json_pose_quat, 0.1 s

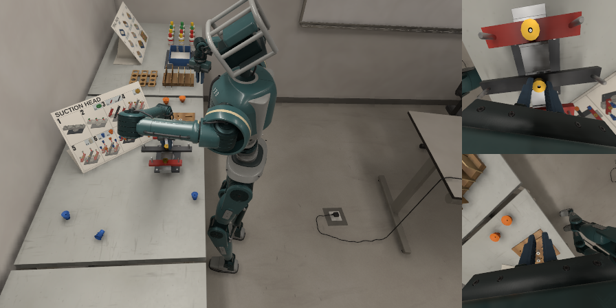R 322 -410 1044, 1 1 -100, -99 13 -1, 14. L 359 27 942, 1 0 -100, 100 -7 1, 24. Base. Camera -84 974 1970, 9 -69 -72, -97 -21 7
{"right": {"position": [0.322, -0.410, 1.044], "rotation": [0.005, -0.659, 0.752, 0.000], "gripper": 0.014}, "left": {"position": [0.359, 0.027, 0.942], "rotation": [0.003, 0.733, 0.680, 0.003], "gripper": 0.024}, "base": [0.000, 0.000, 0.000]}

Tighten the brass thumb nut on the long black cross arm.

{"right": {"position": [0.321, -0.410, 1.044]}, "left": {"position": [0.358, 0.027, 0.942], "rotation": [-0.001, 0.885, 0.465, 0.003], "gripper": 0.014}}
